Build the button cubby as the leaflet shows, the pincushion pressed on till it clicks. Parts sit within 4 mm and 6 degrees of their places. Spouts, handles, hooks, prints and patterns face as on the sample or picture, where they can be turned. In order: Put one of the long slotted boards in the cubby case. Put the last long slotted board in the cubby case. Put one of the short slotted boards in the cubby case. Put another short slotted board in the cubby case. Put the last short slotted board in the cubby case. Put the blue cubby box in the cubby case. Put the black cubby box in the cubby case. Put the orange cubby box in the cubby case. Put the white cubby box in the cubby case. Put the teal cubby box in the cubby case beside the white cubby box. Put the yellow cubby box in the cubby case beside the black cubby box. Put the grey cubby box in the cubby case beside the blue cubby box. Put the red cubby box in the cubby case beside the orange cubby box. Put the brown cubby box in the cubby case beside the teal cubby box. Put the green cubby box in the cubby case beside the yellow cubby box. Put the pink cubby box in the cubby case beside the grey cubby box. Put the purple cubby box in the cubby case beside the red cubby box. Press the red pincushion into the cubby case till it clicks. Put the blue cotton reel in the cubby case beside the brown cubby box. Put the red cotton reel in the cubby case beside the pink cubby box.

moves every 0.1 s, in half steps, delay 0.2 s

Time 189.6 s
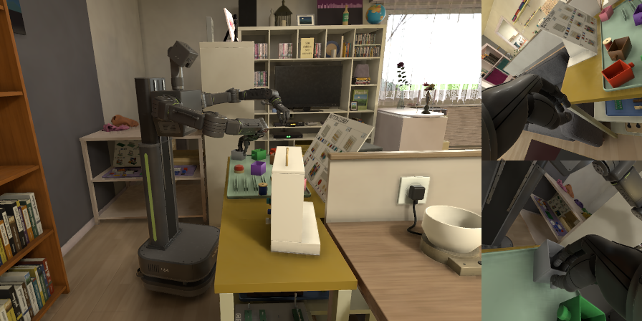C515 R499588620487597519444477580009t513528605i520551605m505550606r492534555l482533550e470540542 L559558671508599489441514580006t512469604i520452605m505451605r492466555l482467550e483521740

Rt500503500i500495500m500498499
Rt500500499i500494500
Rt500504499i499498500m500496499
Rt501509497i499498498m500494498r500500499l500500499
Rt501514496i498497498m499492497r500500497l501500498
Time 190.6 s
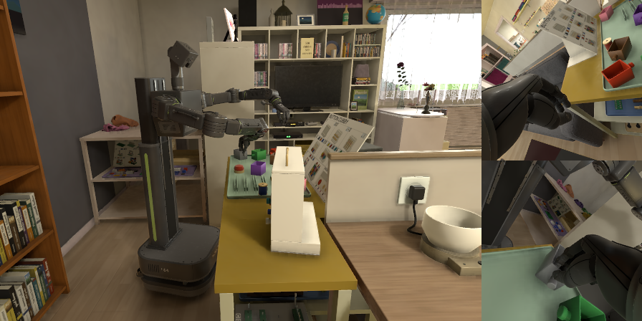C515 R499588620487597519444478580000t513534604i520545605m505545605r492534553l483533547e470540542 L559558671508599489441514580006t512469604i520452605m505451605r492466555l482467550e483521740

R485462485
R472448471r500500498l500500498e482470465
R456438456e470464450
R442434444e458462439
R436434438t500511496r500501498l500501499
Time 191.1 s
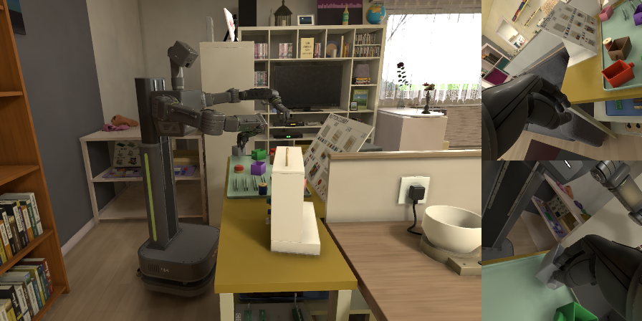C515 R496581617488598519444478580000t513534604i520545605m505545605r492534550l482533545e468537538 L559558672508599489441514580006t512469604i520452605m505451605r492466555l482467550e483520740

R436438438
R448450449
R463466464
R481482481
R490492493
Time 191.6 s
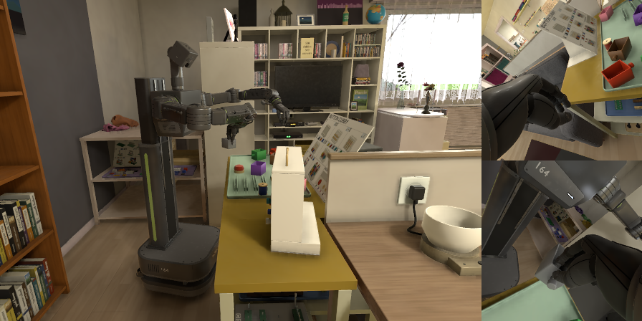C515 R484568605488598519444478580000t513534604i520545605m505545605r492535548l482534544e457530525 L559558671508599489441514580006t512469604i520452605m505451605r492466555l482467550e483521740

hold
hold
hold
B499496500
B497486500
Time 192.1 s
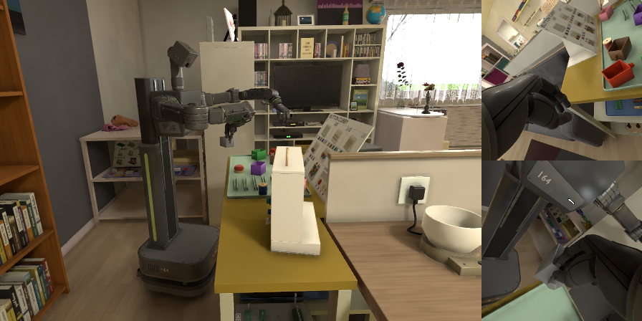C515 R482567603488597519444478580000t513534604i520545605m505545605r492535548l482534544e454529523 L559558671508599489441514580006t512469604i520452605m505451605r492466555l482467550e484521740

B495476500
B495474500
B497483500
B498488500
B497483501
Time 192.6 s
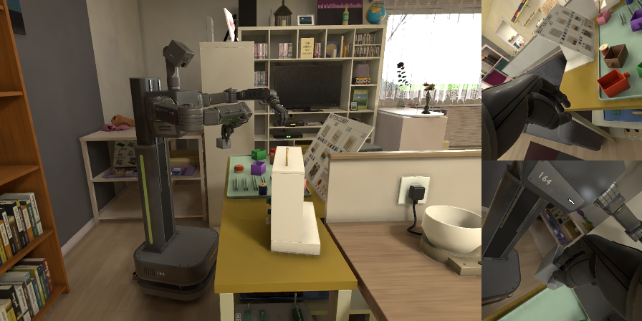C515 R477567593488597519444477580000t513534604i520545605m505545605r492535548l482534544e450529514 L554557661509599490441513580006t512469604i520452605m505451605r492466555l482467550e480520731

B495476501
B495478500
B497486499
B498487500
B496480501
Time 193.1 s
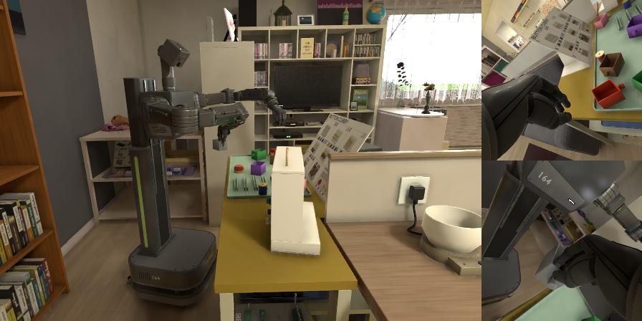C515 R474567585488597519444477580000t513534604i520545605m505545605r492535548l482534544e447529506 L550557653508599489441514580006t512469604i520452605m505451605r492466555l482467550e476520724

B495475501
B496480500
hold
hold
hold
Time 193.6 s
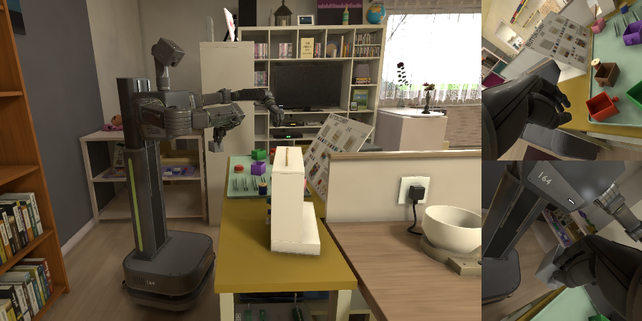C515 R469567575488597520444477580000t513534604i520545605m505545605r492535548l482534544e443529497 L546557644509599490441513580006t512469604i520452605m505451605r492466555l482467550e471520714

hold
hold
hold
hold
hold
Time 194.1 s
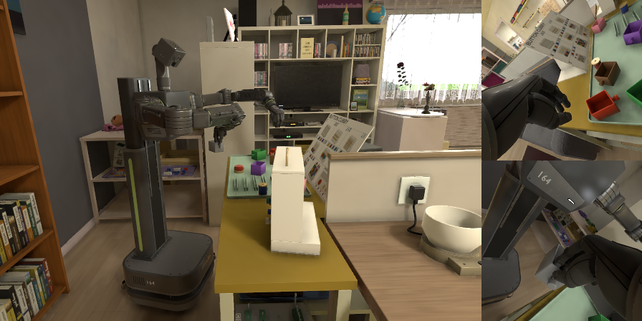C515 R470567578488597519444477580000t513534604i520545605m505545605r492535548l482534544e443529497 L547558646508599489441514580006t512469604i520452605m505451605r492466555l482467550e472521715

Rt499511496r499501499l500501499
hold
hold
R501498482500508500500
R505498462500518500500
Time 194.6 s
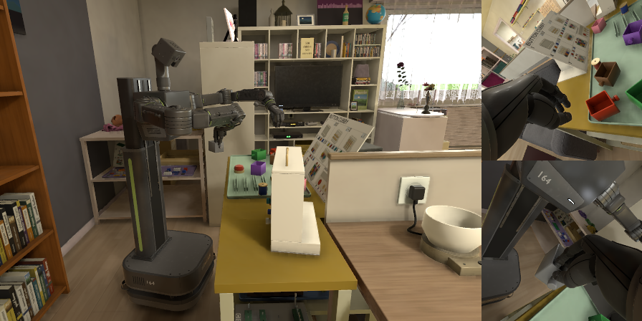C515 R470567578487597519444478580000t513534604i520544605m505545605r491535547l482535543e443529497 L547558646508599489441514580006t512469604i520452605m505451605r492466555l482467550e472521715

R512498427500532500500
R518498399500546500500
R523496376500556500500e397494442
R524496367500562500500e388492447
R524496363500562500500e396488458
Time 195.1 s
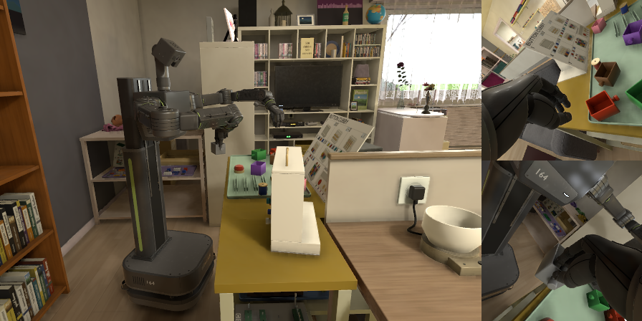C515 R473567564492597521462477590000t513534604i520544605m505545605r491535547l482535543e433529490 L547558646508599489441514580006t512469604i520452605m505451605r492466555l482467550e472521715

R524498363500564500500
R526496364500562500500
R526496364498564499500
R526496364498564499500
R526498364497564501500
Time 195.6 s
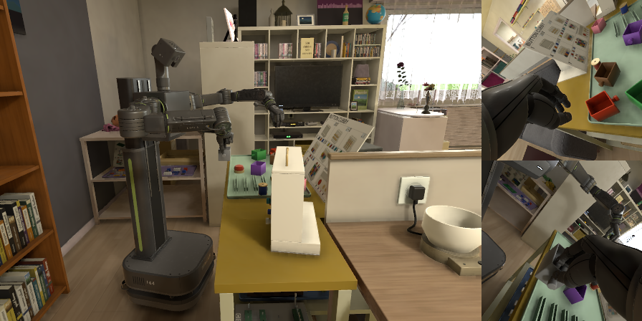C515 R480566531503597523513477596000t513534604i520544605m505545605r491535547l482535543e406527481 L547558646508599489441514580006t512469604i520452605m505451605r492466555l482467550e472521715

R526496364500564500500
R527496365500564500500
R526496367500564500500
R526496367497564501500
R528496368498564499500
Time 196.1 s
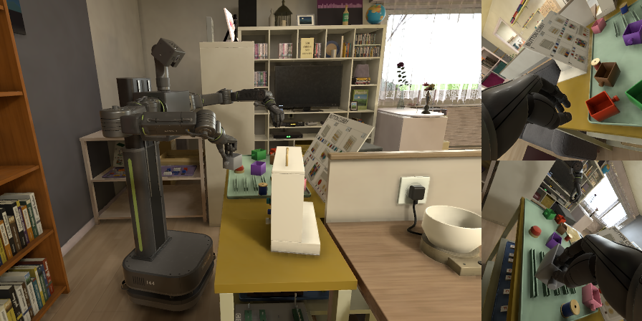C515 R486565500513597519558476578000t513534604i520544605m505545605r491535547l482535543e395527480 L547558646508599489441514580006t512469604i520452605m505451605r492466555l482467550e472521715

R528496368498564499500
R529498366498564499500e507496499
R529496366498564499500e516494500
R530496368498564499500e525496500
R530496368497564501500e534498500
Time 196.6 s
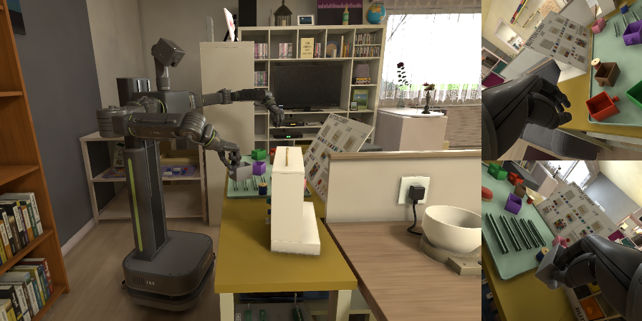C515 R491565473520597512586477546000t513534604i520544605m505545605r491535547l482535543e394527480 L547558646508599489441514580006t512469604i520452605m505451605r492466555l482467550e472521715

R530496368497564501500e545498501
R531494371497562501500e556496505
R533494388498556499500
R535494410498546499500
R531496442498530499500
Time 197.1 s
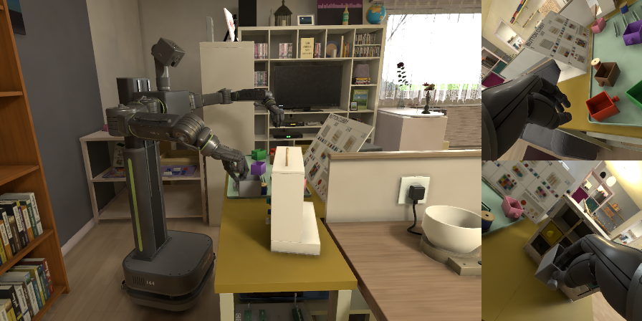C515 R497565443522597502597478501000t513534604i520544605m505545605r491535547l482535543e401526480 L547558646508599489441514580006t512469604i520452605m505451605r492466555l482467550e472520715

R526498469497516501500
hold
R507498499
R501496503498500499500
hold
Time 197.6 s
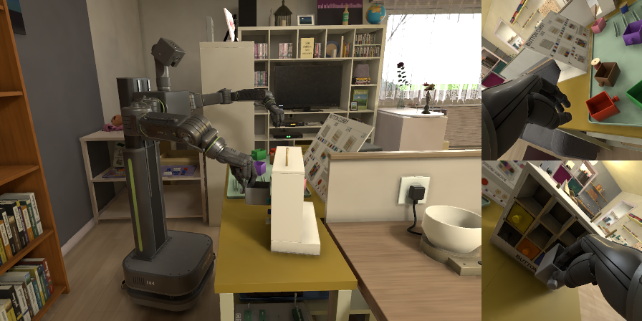C515 R502564432522598497596478484000t513534604i520544605m505545605r491535547l482535543e413526482 L547558646508599489441514580006t512469604i520452605m505451605r492466555l482467550e472520715

hold
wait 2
R500498504
hold
R499498506
hold
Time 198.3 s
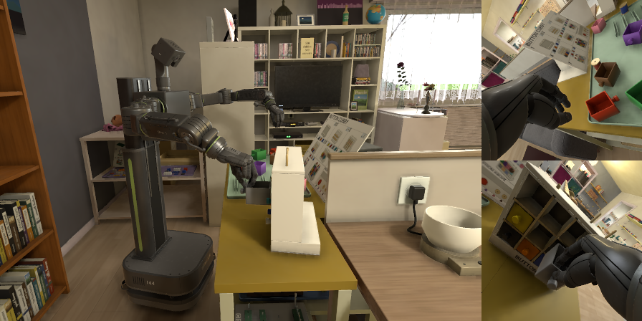C515 R503564432522597497596478484000t513534604i520544605m505545605r491535547l482535543e413526482 L547558646508599489441514580006t512469604i520452605m505451605r492466555l482467550e472520715

R498496504
R499496502
hold
R501498503498502499500
R503500506498504499500
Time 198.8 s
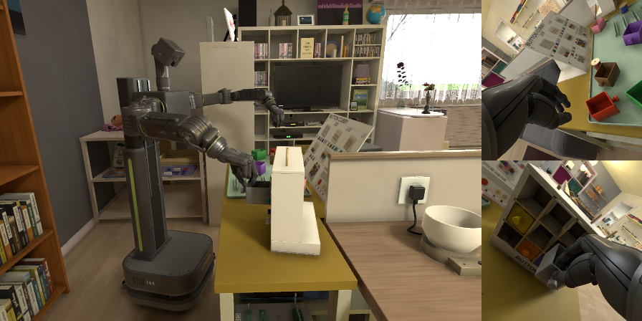C515 R503564432522597497596478484000t513534604i520544605m505545605r491535547l482535543e413526482 L547558646508599489441514580006t512469604i520452605m505451605r492466555l482467550e472520715

R510500507498504499500
R515500506497504501500
R518500505497504501500
R515498501
R511498501
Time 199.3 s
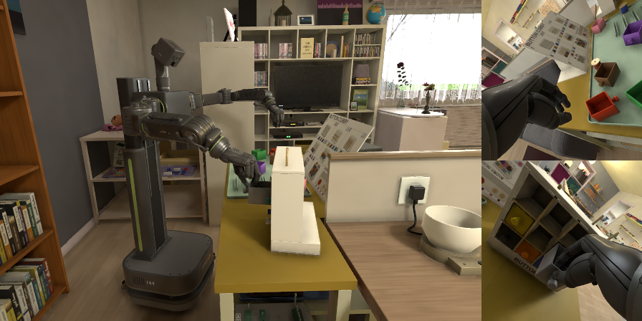C515 R505565433522597495596477482000t513534604i520544605m505545605r491535547l482535543e413526482 L547558646508599489441514580006t512469604i520452605m505451605r492466555l482467550e472520715

hold
hold
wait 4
R496498500
hold
hold
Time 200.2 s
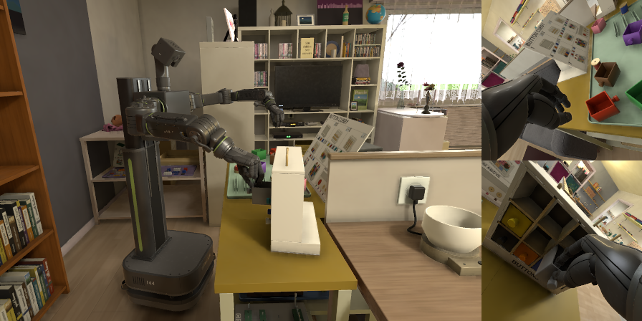C515 R507565433522597494596478481000t513534604i520544605m505545605r491535547l482535543e416526483 L547558646508599489441514580006t512469604i520452605m505451605r492466555l482467550e472520715

hold
R505496503499500497500
R515498501498500495500
R530498500496502482500
R538500498494500469500
R535500498493500462500
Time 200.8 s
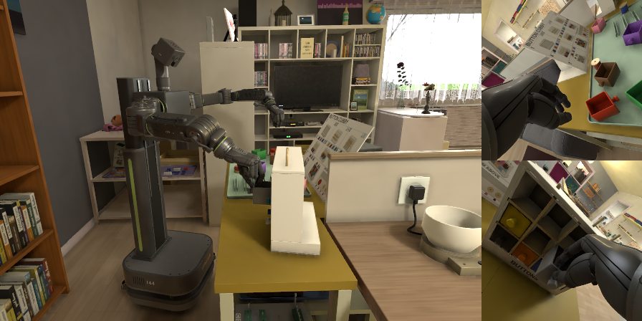C515 R509565432524597494595475481000t512534604i520544605m505545605r491535547l482535543e418527483 L547558646508599489441514580006t512469604i520452605m505451605r492466555l482467550e472520715

R524500497493500462500t500509497i499496498m500494497r500501500
R510496499495496468500t500503499i500498499m500498499r500501500
R500494500497492471500t500499500i500501500m500501500r500499500
R496492503498492474500t500498500i500501500r500499500
R496490503498496474500t500498500i500501500m500501499
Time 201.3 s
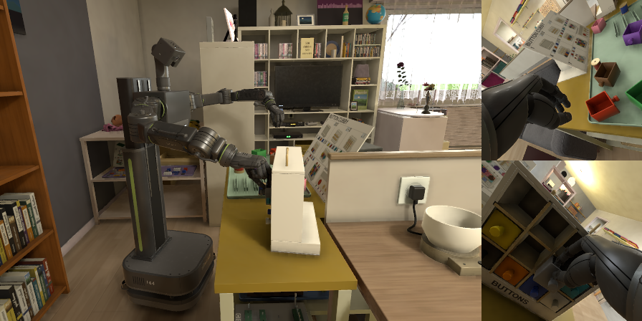C515 R516565431547588490586452484000t513533604i520545605m506546606r491536547l482535543e416533483 L547558646508599489441514580006t512469604i520452605m505451605r492466555l482467550e472520715

R496486503497500480500i500501500
R494484503499500486500m500501500
R486484501
R478490502499500497500
R465498502499500502500m500501500r500500503l500500502
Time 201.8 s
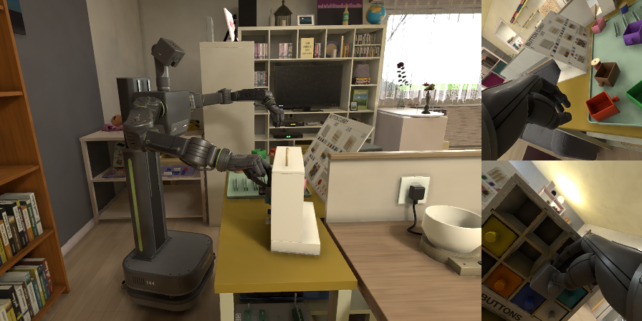C515 R516563431560580490578439487005t512530604i520547605m506548605r491535547l482535543e413537483 L547558646508599489441514580006t512469604i520452605m505451605r492466555l482467550e472520715

R455508503500500504500i500501500r500499503l500499502
R454522505501500510500t500499500r500499506l501498505
R463534505503500515500l500499503
R485536503504498518500
R507532499502498517500r500500502l500500501
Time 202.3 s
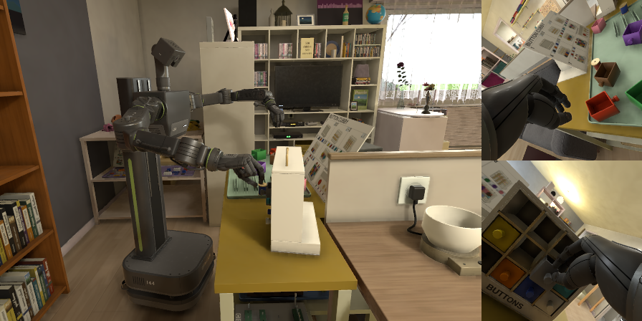C515 R508564432558581490580441487005t512530604i520548605m506549605r491534551l482533546e404536481 L547558646508599489441514580006t512469604i520452605m505451605r492466555l482467550e472520715

R526520498501500512500r500500502l500500501
R535508498501500507500
R530500498l500500501
R522496498r500500501l501500501
hold
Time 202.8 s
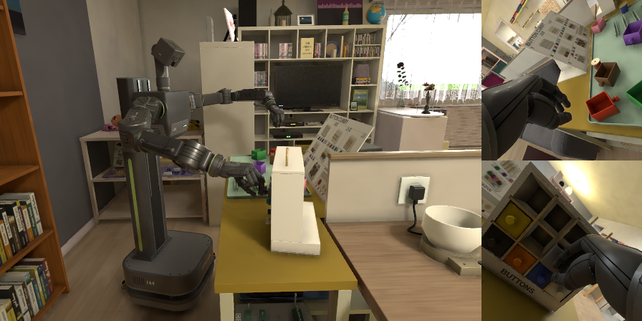C515 R510570431550586492585449486006t512530604i520548605m506549605r491534555l481533548e410536482 L547558646508599489441514580006t512469604i520452605m505451605r492466555l482467550e472520715

Rl501500501
hold
hold
R492494507t500498500i500503500m500502500l500500501
R486488513
R485484537499498502500
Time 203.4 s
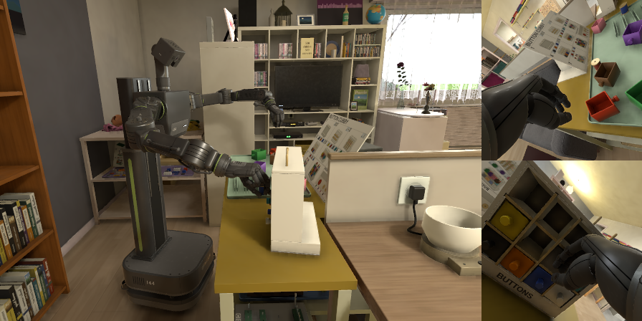C515 R513570431549587492585450486006t512530604i520548605m506549605r492534556l482533549e415537483 L547558646508599489441514580006t512469604i520452605m505451605r492466555l482467550e472520715

R487486566499494502500
R497494598500492504500
R509502623500488504500
R516506636501486507500e476472494
R520506640500486504500
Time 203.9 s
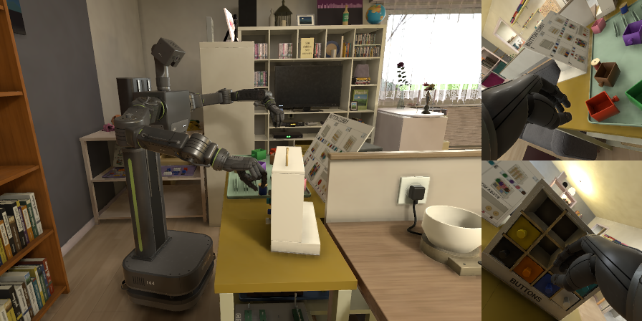C515 R511568441548587492586451489010t512528604i520551605m506551605r492534556l482533550e405533481 L547558646508599489441514580006t512469604i520452605m505451605r492466555l482467550e472520715

R520508640501486507500
R520508640499486506500
R520508640501486507500
R520508640500488504500
R520508640500488504500
